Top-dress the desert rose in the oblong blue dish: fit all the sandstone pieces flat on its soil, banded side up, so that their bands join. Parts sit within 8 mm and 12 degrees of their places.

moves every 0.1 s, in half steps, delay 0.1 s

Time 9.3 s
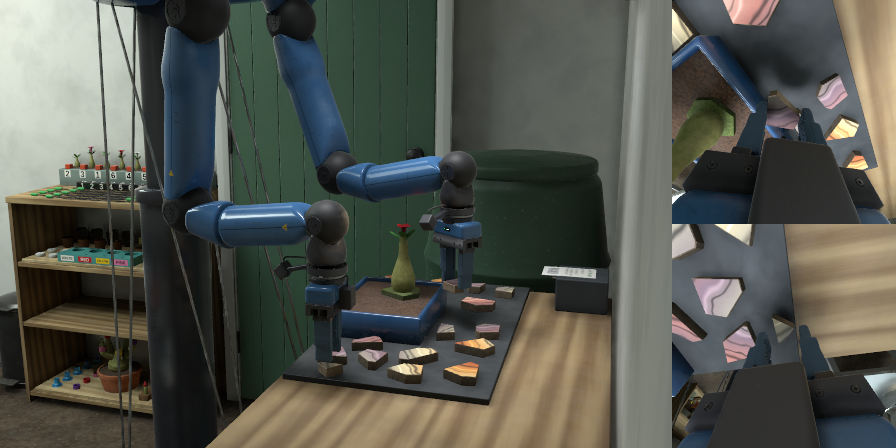C512 R492624571500600500471500404038e426567616 L554611632501600500555499416042e497561687

L393500453500460500500
L390500462500460500500
L388500472499460503500
L385502486499460503500
L386500499500460500500
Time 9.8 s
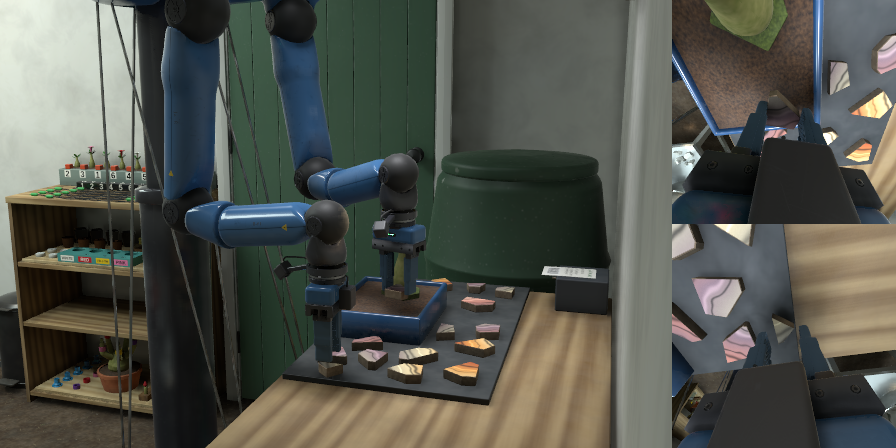C512 R492624571500600500471500404038e426567616 L524611621500600500582500443042e485564689

L398500511500464500500
L416502517499470503500
L447506514499480503500
L473510509500490500500
L491508504500496500500
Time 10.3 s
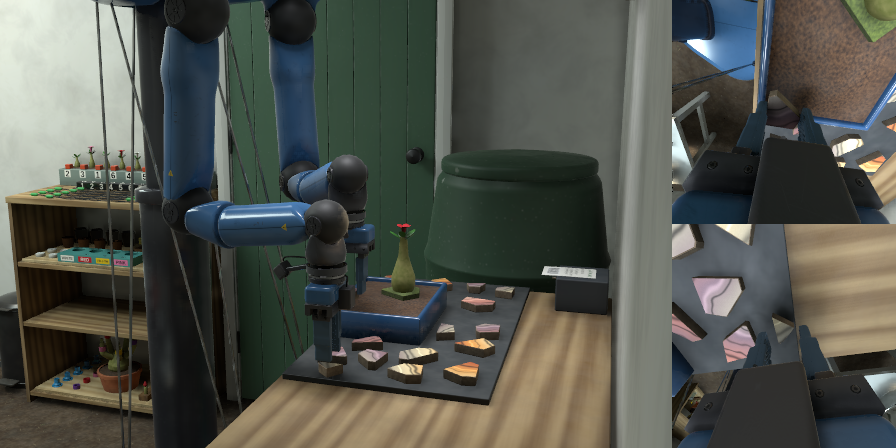C512 R492624571500600500471500404038e426567616 L502612624500600500594500467042e476567698

hold
hold
hold
R500508500 L499504498
R499516498 L501510497
